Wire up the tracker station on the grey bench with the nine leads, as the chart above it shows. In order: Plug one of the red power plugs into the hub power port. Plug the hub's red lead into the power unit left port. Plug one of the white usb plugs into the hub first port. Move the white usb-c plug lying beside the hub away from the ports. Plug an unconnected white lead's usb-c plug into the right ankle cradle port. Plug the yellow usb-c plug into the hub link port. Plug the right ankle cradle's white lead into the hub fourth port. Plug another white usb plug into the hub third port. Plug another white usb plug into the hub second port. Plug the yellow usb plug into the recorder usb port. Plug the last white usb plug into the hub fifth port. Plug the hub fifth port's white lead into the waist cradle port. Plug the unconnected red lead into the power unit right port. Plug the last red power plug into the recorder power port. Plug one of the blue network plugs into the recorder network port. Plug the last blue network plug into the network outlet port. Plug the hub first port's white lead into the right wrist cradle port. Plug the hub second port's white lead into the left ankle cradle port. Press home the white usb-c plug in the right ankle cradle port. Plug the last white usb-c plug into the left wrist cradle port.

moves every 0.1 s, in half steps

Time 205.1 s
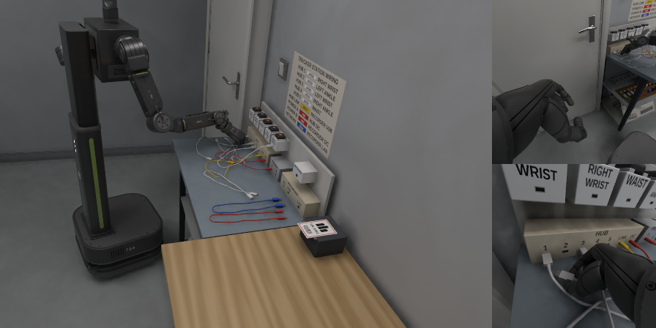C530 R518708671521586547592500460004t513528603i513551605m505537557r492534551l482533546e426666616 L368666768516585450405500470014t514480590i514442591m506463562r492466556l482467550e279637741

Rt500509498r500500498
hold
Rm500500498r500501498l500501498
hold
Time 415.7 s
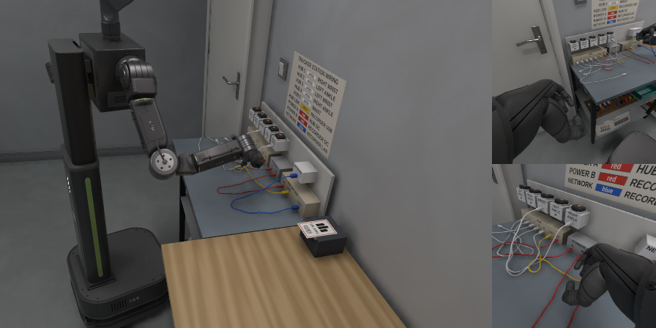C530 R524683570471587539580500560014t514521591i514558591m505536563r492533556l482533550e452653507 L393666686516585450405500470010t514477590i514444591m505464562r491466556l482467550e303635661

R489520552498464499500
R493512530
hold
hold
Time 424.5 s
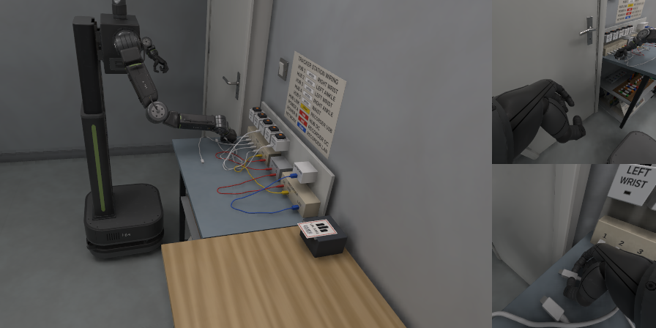C530 R500711678477588541586499550003t515527590i516548592m506538553r492535547l482535543e420660628 L392666794503585447400500495010t514477590i514444591m505464562r491466556l482467550e298635791

Rt501507497i502492496
Rt501509496i502491495r500501500
Rt501508497i501493496
Rt500506498i500494497
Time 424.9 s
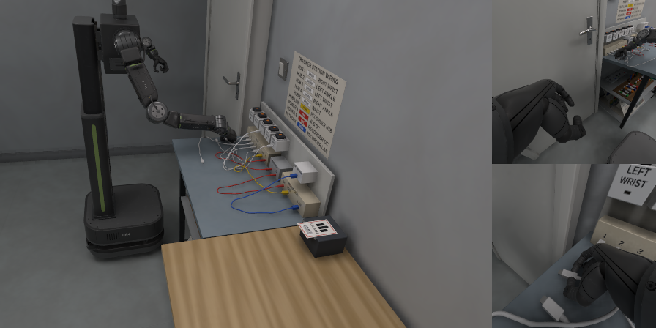C530 R500711678477588541586499550003t515527590i516548592m506538553r491536547l482535543e420660628 L392666794503585447400500495010t514477590i514444591m505464562r491466556l482467550e298635791

Ri500494496
Rt501508497i501492496
Rt501509496i502491495
Rt501511495i502490494
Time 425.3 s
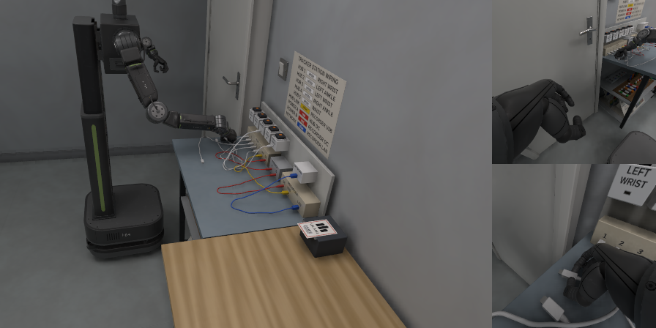C530 R500711678477588541586499550003t515527590i516548592m506538553r491536547l482535543e420660628 L392666794503585447400500495010t514477590i514444591m505464562r491466556l482467550e298635791

Rt500507497i500493496e496510519
Rt500506497i499494496e490520540
Rt500505498i500494497e486526559
Rt501506497i501494496e487526570
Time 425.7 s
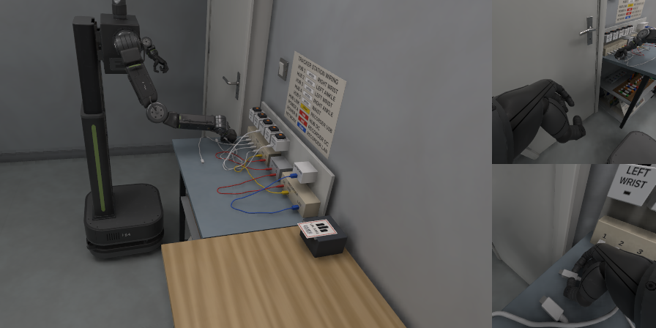C530 R500711677477588541586499550003t515527590i515548592m506538553r491536547l482535543e419662632 L392666794503585447400500495010t514477590i514444591m505464562r491466556l482467550e298635791

Rt501508497i502493496e489522572
Rt501510496i502491495
Rt501511495i502490494
R498500499497500500500t501510496
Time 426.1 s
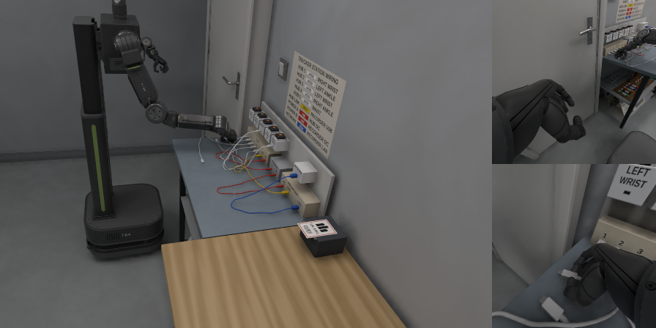C530 R500711678477588541586499550003t515527590i517548592m506538553r491536547l482535543e418665641 L392666794503585447400500495010t514477590i514444591m505464562r491466556l482467550e298635791

Rt500506498i500493496
Rt500505498i499494496
hold
Rt501507497i501493496
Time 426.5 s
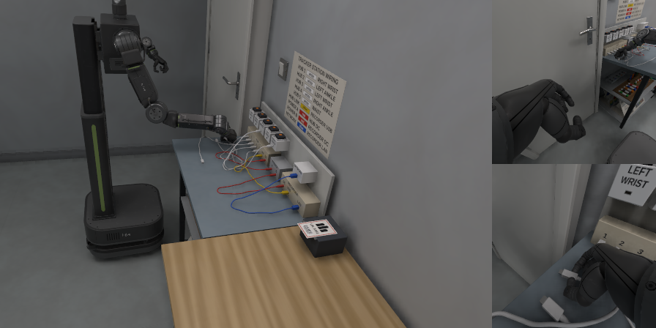C530 R500711678476588540586500550003t515527590i515548592m506538553r491536547l482535543e418665641 L392666794503585447400500495010t514477590i514444591m505464562r491466556l482467550e298635791

R500498497t501510496i502491495
R500494497500504500500t502513494i503488493
R501484496500512500500i503487492
R503466492501526498500t501511495i502489494
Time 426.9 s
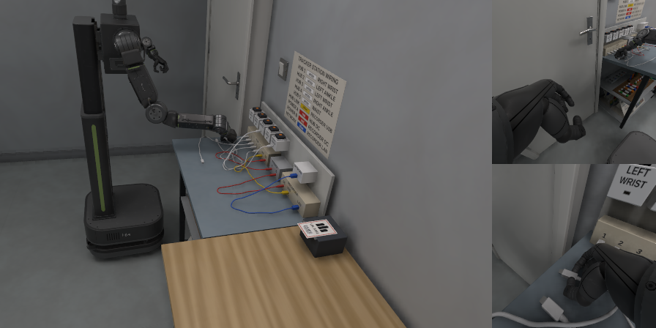C530 R500711677477588541587500549003t515527590i515548592m506538553r491536547l482535543e417665641 L392666794503585447400500495010t514477590i514444591m505464562r491466556l482467550e298635791

R507450488503540500500
R512440481503556500500i501489493e456518499
R516436479502568501500t501513493i498488491e455518504
R520440477503576500500t503515492i499486490e458514499
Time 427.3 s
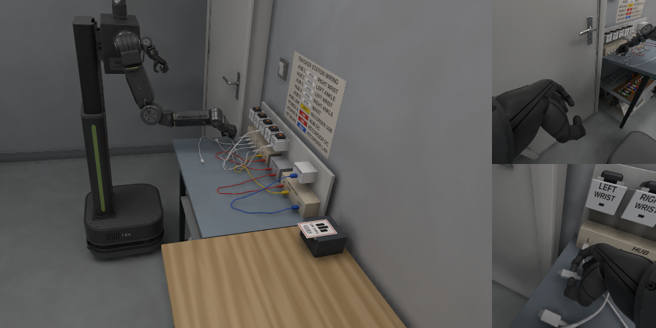C530 R501704676486588545595500530003t514527590i519547592m506538553r491536547l482535543e411668641 L392666794503585447400500495010t514477590i514444591m505464562r491466556l482467550e298635791

R521444476503580500500t503517490i501483488e466510495
R524448475504580498500t504520488i503482486e473508500
R524450475504580498500t504522486i505480484e485506504
R524454475504578498500t503523485i505479483e494504508
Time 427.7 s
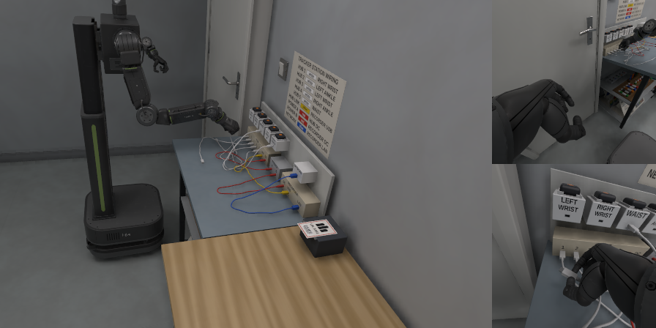C530 R506695672508588547599500483003t516527591i515547592m506538553r491536547l482535543e407669641 L392666794503585447400500495010t514477590i514444591m505464562r491466556l482467550e298635791

R528456473504578498500e506500512
R530458473504576498500i505480484e518496513
R532460471501576498500e529492514
R534462471500576500500e541488518
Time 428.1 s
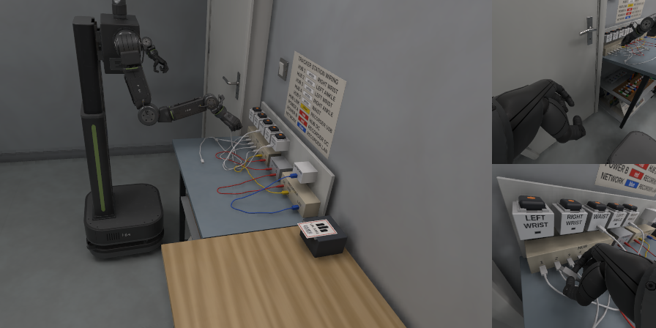C530 R511688668527587542584500446002t516528591i515547592m506538553r491536547l482535543e408669643 L392666794503585447400500495010t514477590i514444591m505464562r491466556l482467550e298635791

R538462469499576502500e554486535
R546466469498576503500e564480555
R552470474496574505500e574472571
R559474482495572506500t501520487e582460587
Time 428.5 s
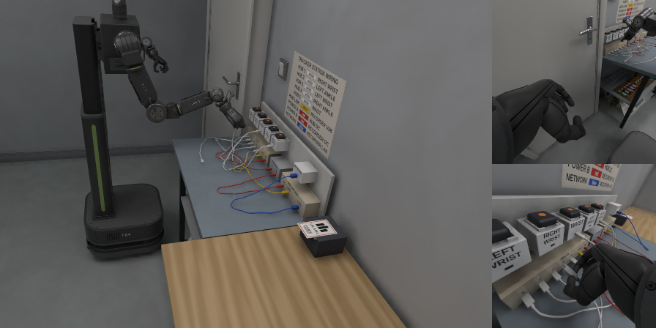C530 R518683663540587528556501417001t516529590i515547592m506538553r491536547l482535543e417666649 L392666794503585447400500495010t514477590i514444591m505464562r491466556l482467550e298635791

R556482492494562508500e578454599
R543488500495544506500e560460587
R526494505496526505500e536472562
hold
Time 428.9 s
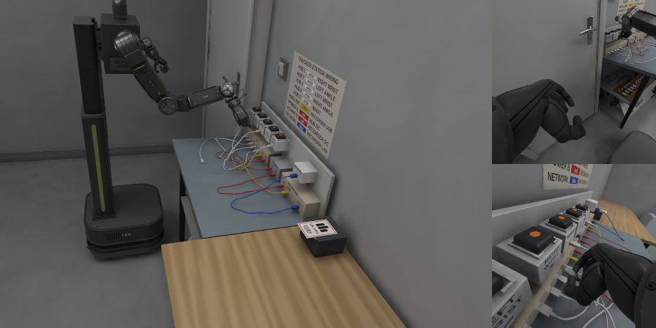C530 R526681661543589515532500405001t516529589i515547592m506538553r491536547l482535543e427660662 L392666794503585447400500495010t514477590i514444591m505464562r491466556l482467550e298635791

R504500501t502519488
Rt501515492i504483488m500500499r500500499l500500499
Rt500510495i503487492m500501499
Rt499508496i502489493
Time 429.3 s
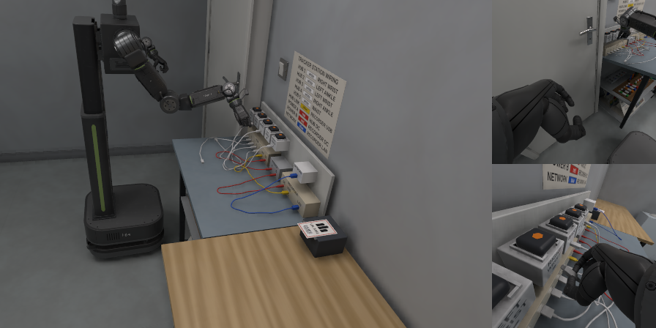C530 R527681662543590513530500404002t516529590i515547592m506538552r491536546l481535542e428659664 L392666794503585447400500495010t514477590i514444591m505464562r491466556l482467550e298635791

hold
hold
hold
hold
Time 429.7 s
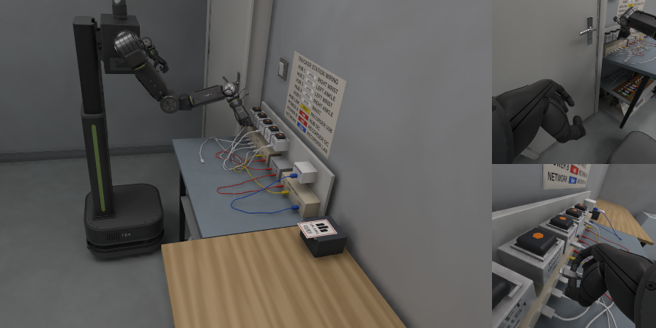C530 R527681662543590513530500405002t513528590i519547592m506539552r491536546l481535542e428659664 L392666794503585447400500495010t514477590i514444591m505464562r491466556l482467550e298635791

R500500497500504500500t503510496m500499501r500500501l500500501
R502502497500510503500
R507504498499518504500e519480534
R508506499498524509500e524470551
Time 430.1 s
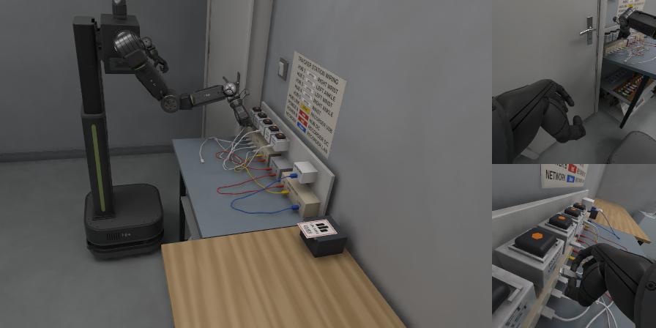C530 R527681661542590512527500404002t514528590i519547592m506538553r492536547l481535543e429658665 L392666794503585447400500495010t514477590i514444591m505464562r491466556l482467550e298635791

R507504500498522509500
R504504501500518507500t504512494i500487491l501500500e520472540
R503502500499512504500t504514493i500485490
Rt503510496i500489493r500500499
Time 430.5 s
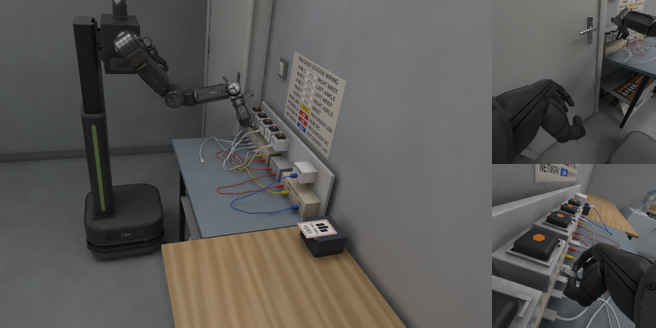C530 R529683661539592507515500401002t515528590i516547592m506538553r492536547l482535543e433654672 L392666794503585447400500495010t514477590i514444591m505464562r491466556l482467550e298635791

Ri502490494
R498500499
hold
hold
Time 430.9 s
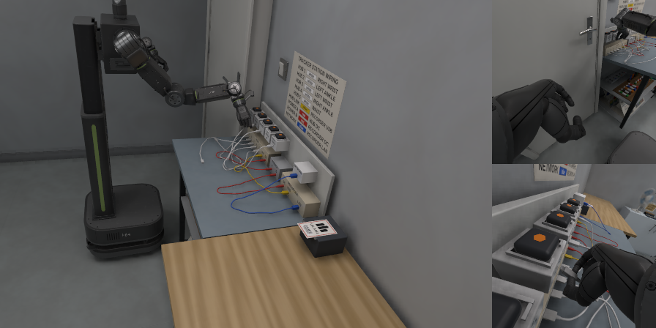C530 R529683661539592506514500401002t516527590i515547592m506538553r492536547l482535543e433653673 L392666794503585447400500495010t514477590i514444591m505464562r491466556l482467550e298635791

R498498499494494498500e496506489
R499498502488488496500e491512478
R499498502484482495500
R498498503481480496500
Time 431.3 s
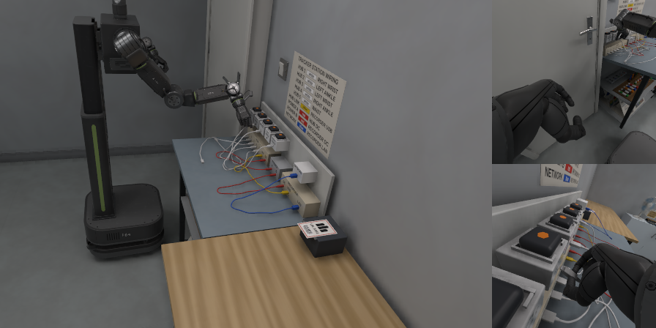C530 R529682662541591503520494402002t516527590i515547592m506538553r492536547l482535543e432655671 L392666794503585447400500495010t514477590i514444591m505464562r491466556l482467550e298635791

R499498502485484496500
R502498501
R504498501
R504500501
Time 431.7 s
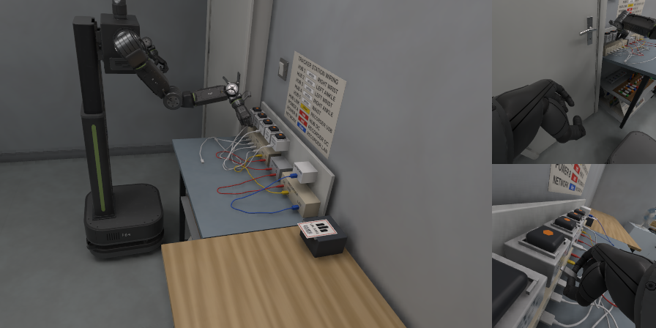C530 R529682662542591500525489404002t516527590i515547592m506538553r492536547l482535543e431656669 L392666794503585447400500495010t514477590i514444591m505464562r491466556l482467550e298635791

hold
R504498501
Rt501511495i502489493
Rt502514494i503487491
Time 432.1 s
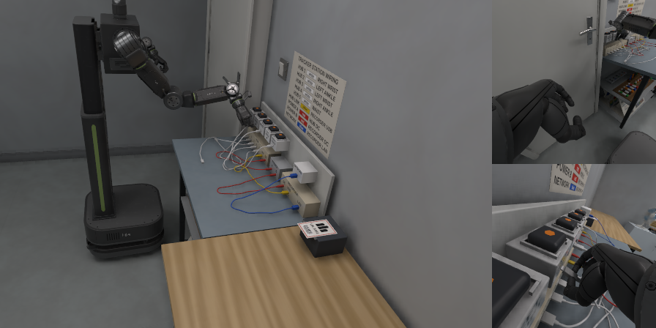C530 R530682662542591500525488404002t515528590i516547592m506538553r492536547l482535543e431656669 L392666794503585447400500495010t514477590i514444591m505464562r491466556l482467550e298635791

Rt502516492i503485489
R501498498t503518491i503483487
Rt503520489i504481485
Rt504521487i505480483
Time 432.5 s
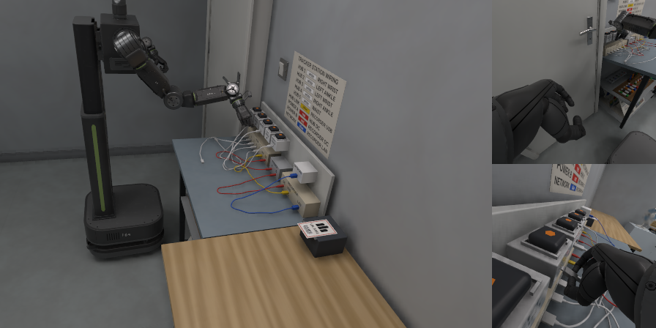C530 R530682663542591500525488404001t515528590i516547592m506538553r492536547l482535543e431656669 L392666794503585447400500495010t514477590i514444591m505464562r491466556l482467550e298635791

Rt504520488i505480484
R501496498500500503500t503519489i504481485
R501494498499500504500
R501492498500500507500t503518490i504482486
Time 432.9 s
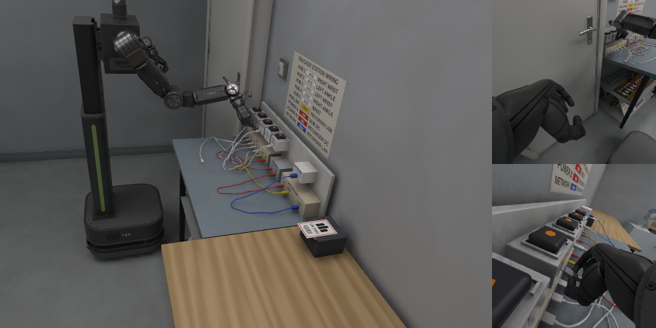C530 R530682662540591500526489404001t515528590i516547592m506538553r492536547l482535543e432655669 L392666794503585447400500495010t514477590i514444591m505464562r491466556l482467550e298635791

R501490498498500509500
R501490498498500509500
R501490498497500508500t503517491e512488511
R503490500497502508500e511486516
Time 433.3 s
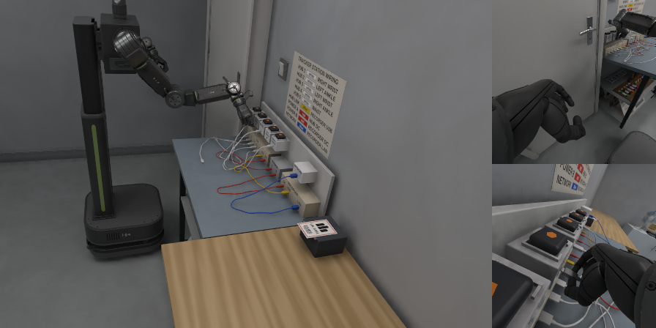C530 R530681662536593499526489404001t514528590i516547592m506538553r492536547l482535543e433654670 L392666794503585447400500495010t514477590i514444591m505464562r491466556l482467550e298635791

Re511486518
R502494501499502504500
hold
hold
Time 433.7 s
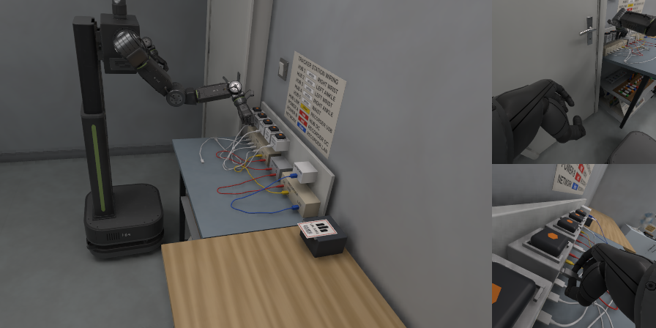C530 R530681662534594498525489404001t514528590i516547592m506538553r492536547l482535543e434653672 L392666794503585447400500495010t514477590i514444591m505464562r491466556l482467550e298635791

hold
R504496501500502500500t505520488i505481484
R506496502500504500500t506523485i506478481
R508496503500506500500i506478480
R509496504500508500500e512484517
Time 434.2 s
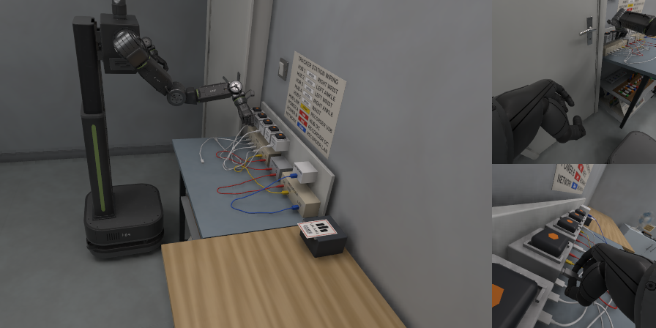C530 R530681662533594497524489404001t514529590i515547592m506538553r492536547l482535543e435652672 L392666794503585447400500495010t514477590i514444591m505464562r491466556l482467550e298635791

R510496503501508498500e514482518
R511496506501508498500e514480518
Re513484512
R510496503500504500500
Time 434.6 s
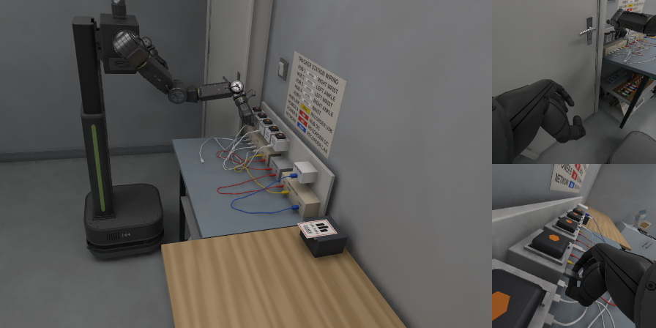C530 R530681663534594496520489403001t513529590i515547592m506538553r492536547l482535543e436650675 L392666794503585447400500495010t514477590i514444591m505464562r491466556l482467550e298635791

hold
hold
hold
hold
R510496503500502500500t507525483i507476477
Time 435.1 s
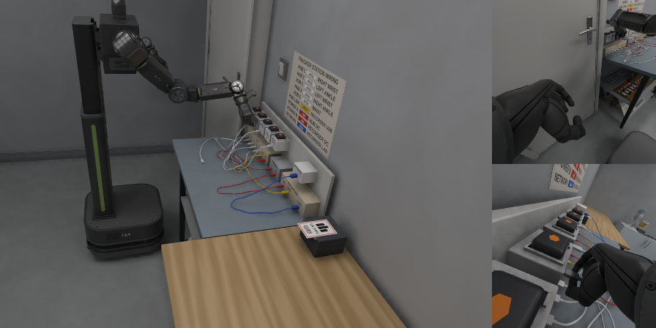C530 R530681663533594495519489402001t513529590i515547592m506538553r492536547l482535543e437649675 L392666794503585447400500495010t514477590i514444591m505464562r491466556l482467550e298635791

R512496504500504500500
R514496505501506498500
R512496507501506498500
R512496507500506500500e515478514
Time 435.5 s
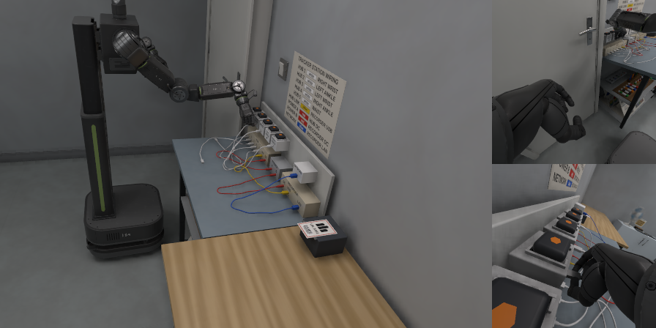C530 R531681663533594495516489402000t510530589i515548592m506538553r492536547l482535543e438648675 L392665794503585447400500495010t514477590i514444591m505464562r491466556l482467550e298635791

R513496510500506500500
hold
hold
hold
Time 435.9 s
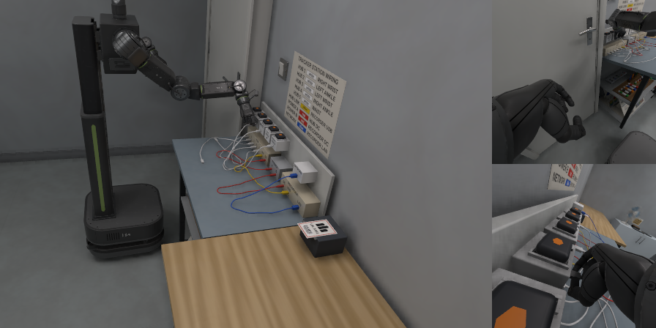C530 R532681663533594494513489402000t510531589i515548592m506538553r492536547l482535543e439646677 L392665794503585447400500495010t514477590i514444591m505464562r491466556l482467550e298635791

hold
R503498500500494500500t511523484i507475477
R497498498500486500500
R495498496500482500500e478528486
R494498498500482500500
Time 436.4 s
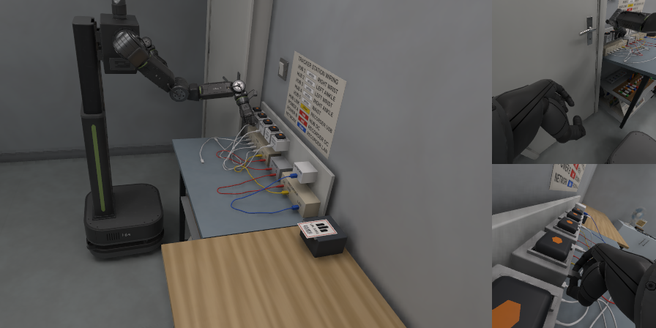C530 R531681663533594495517489402000t512530589i515548592m506538553r492536547l482535543e437648677 L392666794503585447400500495010t514477590i514444591m505464562r491466556l482467550e298635791

hold
hold
hold
R498494499
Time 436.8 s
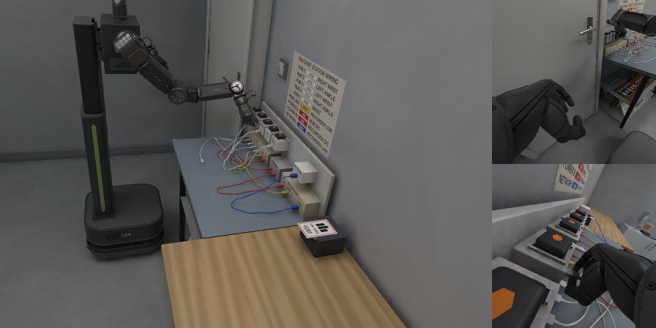C530 R531681663533594497523489403000t515530589i515548592m506538553r492536547l482535543e436650675 L392666794503585447400500495010t514477590i514444591m505464562r491466556l482467550e298635791

hold
hold
R498498499
hold
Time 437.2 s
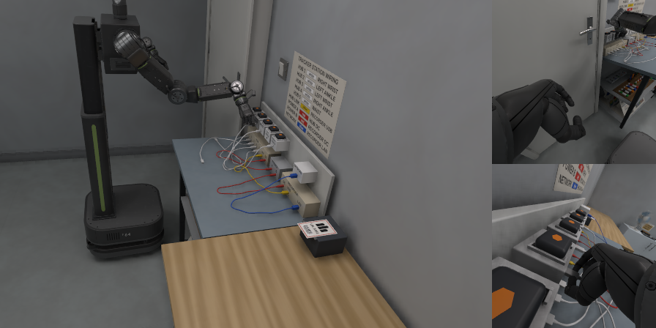C530 R531681663533594497523489403000t515530589i515547592m506538553r492536547l482535543e435651675 L392666794503585447400500495010t514477590i514444591m505464562r491466556l482467550e298635791

hold
hold
hold
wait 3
Rt506523485i507477479
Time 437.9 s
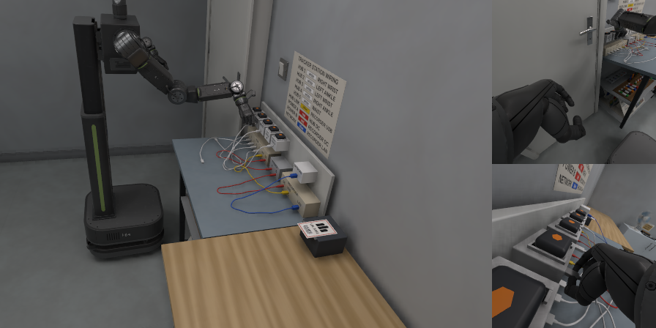C530 R531681663533594497523489403000t515530589i515547592m506538553r492536547l482535543e435651675 L392666794503585447400500495010t514477590i514444591m505464562r491466556l482467550e298635791

Rt503512494i503487492
R498496496t500499500i500499500
Ri500501500e500502490
R497496498t501499499
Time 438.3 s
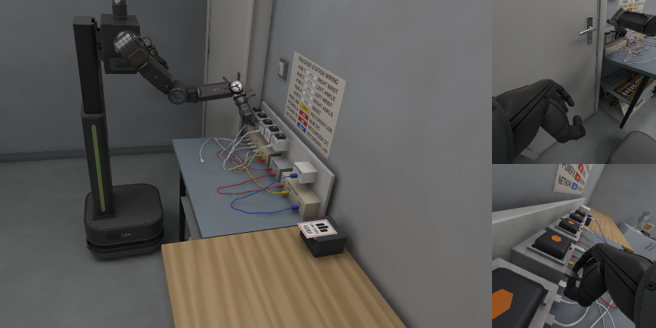C530 R531681663534594497523489403004t515527590i515549592m506538553r492536547l482535543e435651675 L392666794503585447400500495010t514477590i514444591m505464562r491466556l482467550e298635791

R497498498t501499499i500502499
R497498498500500500500t501498500i500502499
Rt499494500i499508499m500499504r500500501l500500502
Rt499495501i499506500m500500505r500498505l500498504
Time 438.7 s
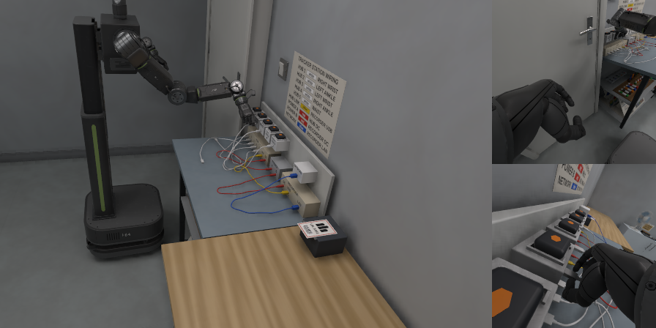C530 R531681663534594497523488403010t515523590i515555591m506537555r492536547l482535544e435651674 L392666794503585447400500495010t514477590i514444591m505464562r491466556l482467550e298635791

Rt499498501m500500505r500499504l501497504
R500500497m500500505r500499506l500498504
Rm500500504l500500502
Rm500500503r500499504l500500502
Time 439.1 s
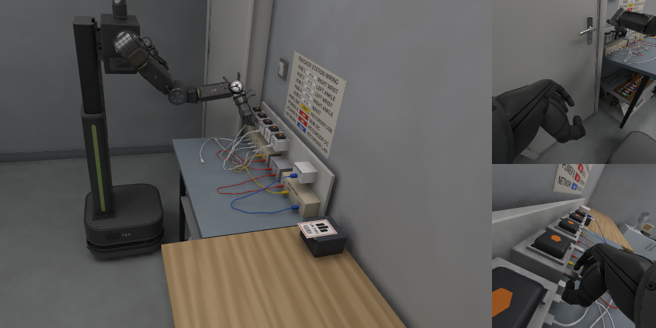C530 R531681663534594497523488403012t514522591i514557592m506537561r492534554l482533548e435651674 L392666794503585447400500495010t514477590i514444591m505464562r491466556l482467550e298635791

Rr500500502
Rr500500501
R497496498l501500501
R495490496
R480478493501494498500e480514510
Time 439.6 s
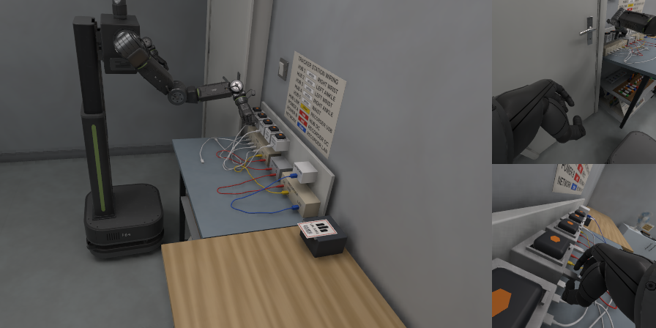C530 R530680663534594497523488403012t514522591i514557592m506537562r492534555l482533550e435651674 L392666794503585447400500495010t514477590i514444591m505464562r491466556l482467550e298635791

R461464486501486498500e458530516
R435458476504470498500t500499500i500501500e428554499
R414460468504450498500e406574465
R405468464505432496500e397582428
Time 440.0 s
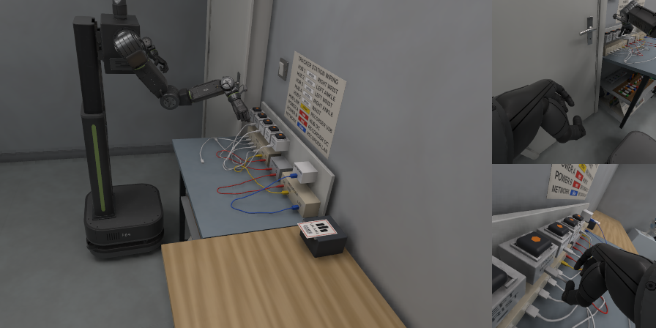C530 R521674660534594505539490408013t514521591i514557592m506537562r492534555l483533550e426658674 L392666794503585447400500495010t514477590i514444591m505464562r491466556l482467550e298635791

R405476464507418498500e396576405
R408484469508412496500e402560394
R410490473508408496500e410544370
R416502482510408497500e418526336
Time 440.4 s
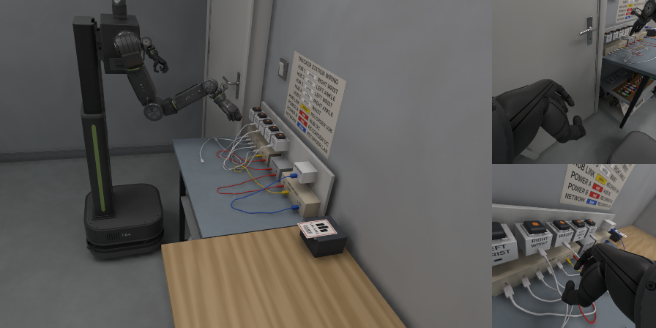C530 R509672656531593521570492429014t514521591i514558592m506537562r492534555l483533550e411668659 L392666794503585447400500495010t514477590i514444591m505464562r491466556l482467550e298635791

R422518491508406499500e425510326
R435536504510406503500e438494343
R449554514509406504500
R468568526511408506500
